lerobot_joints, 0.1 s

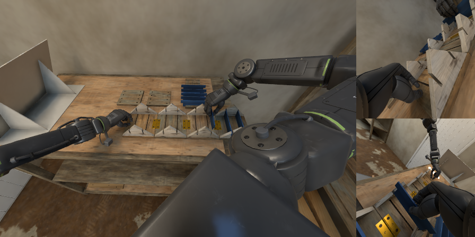R joints 60 117 -82 118 137 -55 -79, 276 -421 97, -3 7 -100, 51 86 4, 0, tips 13 33 104, 18 47 105, 3 44 105, -11 40 102, -23 42 91. L joints 92 4 -127 74 45 11 53, 535 -163 37, 10 -41 -91, -22 88 -42, 0, tips 13 -30 104, 13 -49 105, 5 -37 62, -8 -34 56, -18 -33 50. Torso joints 721. Base. Head -44 50. Camera 106 -56 526, 46 -44 -77, -70 -72 0
{"right_j1.pos": 59.9, "right_j2.pos": 117.5, "right_j3.pos": -82.1, "right_j4.pos": 118.2, "right_j5.pos": 136.8, "right_j6.pos": -54.7, "right_j7.pos": -79.2, "right_grip.pos": 0, "right_thumb_x.pos": 12.6, "right_thumb_y.pos": 33.1, "right_thumb_z.pos": 104.2, "right_index_x.pos": 17.6, "right_index_y.pos": 47.0, "right_index_z.pos": 105.1, "right_middle_x.pos": 3.1, "right_middle_y.pos": 43.7, "right_middle_z.pos": 105.2, "right_ring_x.pos": -10.7, "right_ring_y.pos": 40.1, "right_ring_z.pos": 102.4, "right_little_x.pos": -23.0, "right_little_y.pos": 41.6, "right_little_z.pos": 91.3, "left_j1.pos": 91.9, "left_j2.pos": 4.2, "left_j3.pos": -126.5, "left_j4.pos": 74.2, "left_j5.pos": 45.1, "left_j6.pos": 11.2, "left_j7.pos": 52.8, "left_grip.pos": 0, "left_thumb_x.pos": 12.8, "left_thumb_y.pos": -29.8, "left_thumb_z.pos": 103.8, "left_index_x.pos": 13.3, "left_index_y.pos": -48.7, "left_index_z.pos": 105.1, "left_middle_x.pos": 5.4, "left_middle_y.pos": -36.6, "left_middle_z.pos": 62.4, "left_ring_x.pos": -8.2, "left_ring_y.pos": -33.6, "left_ring_z.pos": 55.6, "left_little_x.pos": -18.1, "left_little_y.pos": -32.6, "left_little_z.pos": 50.1, "t1.pos": 720.9, "forward.pos": 0.0, "left.pos": 0.0, "turn_left.pos": 0.0, "pan.pos": -44.3, "tilt.pos": 50.4}

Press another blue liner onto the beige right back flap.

{"right_j1.pos": 59.9, "right_j2.pos": 116.9, "right_j3.pos": -82.8, "right_j4.pos": 117.6, "right_j5.pos": 136.9, "right_j6.pos": -54.4, "right_j7.pos": -79.8, "right_grip.pos": 0, "right_thumb_x.pos": 11.0, "right_thumb_y.pos": 43.1, "right_thumb_z.pos": 100.4, "right_index_x.pos": 16.8, "right_index_y.pos": 41.3, "right_index_z.pos": 102.8, "right_middle_x.pos": 3.3, "right_middle_y.pos": 40.9, "right_middle_z.pos": 103.9, "right_ring_x.pos": -10.3, "right_ring_y.pos": 38.9, "right_ring_z.pos": 101.6, "right_little_x.pos": -22.9, "right_little_y.pos": 41.5, "right_little_z.pos": 91.3, "left_j1.pos": 91.4, "left_j2.pos": 4.1, "left_j3.pos": -126.6, "left_j4.pos": 73.7, "left_j5.pos": 45.0, "left_j6.pos": 11.4, "left_j7.pos": 52.7, "left_grip.pos": 14, "left_thumb_x.pos": 10.7, "left_thumb_y.pos": -18.3, "left_thumb_z.pos": 106.3, "left_index_x.pos": 13.0, "left_index_y.pos": -48.7, "left_index_z.pos": 105.4, "left_middle_x.pos": 4.9, "left_middle_y.pos": -36.5, "left_middle_z.pos": 62.3, "left_ring_x.pos": -8.3, "left_ring_y.pos": -33.7, "left_ring_z.pos": 55.9, "left_little_x.pos": -17.9, "left_little_y.pos": -32.6, "left_little_z.pos": 50.1, "t1.pos": 720.5, "forward.pos": 0.0, "left.pos": -0.1, "turn_left.pos": 0.0, "pan.pos": -44.3, "tilt.pos": 50.4}
